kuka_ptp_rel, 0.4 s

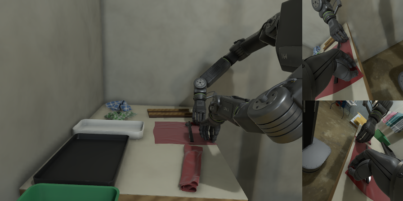R joints 23 76 -66 97 119 -43 -92, 329 -328 11, -3 2 -100, 14 99 2, 0, tips 14 38 100, 17 49 104, 3 50 103, -10 49 102, -24 51 92. L joints 44 13 -92 96 38 -46 12, 319 -135 11, -3 -2 -100, -21 98 -2, 13, tips 13 -30 103, 17 -53 104, 3 -58 104, -10 -53 102, -23 -55 91. Torso joints 852. Base. Camera 529 714 373, 5 -97 -24, -100 -6 2

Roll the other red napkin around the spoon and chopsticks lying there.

R: PTP_REL {A1 0.27, A2 -0.26, A3 -0.07, A4 0.22, A5 -0.62, A6 0.04, A7 0.81}
R: GRIP(0.5)
R: SET_thumb({thumb_x -0.2, thumb_y 2.7, thumb_z -0.4})
R: SET_index({index_x 0.2, index_y -2.3, index_z -0.1})
R: SET_middle({middle_x 0.0, middle_y -2.3, middle_z 0.1})
R: SET_ring({ring_x 0.0, ring_y -2.4, ring_z 0.1})
R: SET_little({little_x 0.5, little_y -3.6, little_z -0.1})
L: PTP_REL {A1 0.10, A2 -0.41, A3 0.05, A4 -0.48, A5 0.23, A6 0.04, A7 -0.13}
L: GRIP(8.1)
L: SET_thumb({thumb_x 0.0, thumb_y 2.3, thumb_z 1.6})
L: SET_index({index_x -0.1, index_y 1.2, index_z 0.9})
L: SET_middle({middle_x 0.1, middle_y 0.3, middle_z 1.0})
L: SET_ring({ring_x 0.0, ring_y 4.3, ring_z 0.0})
L: SET_little({little_x -0.1, little_y 3.8, little_z 0.0})
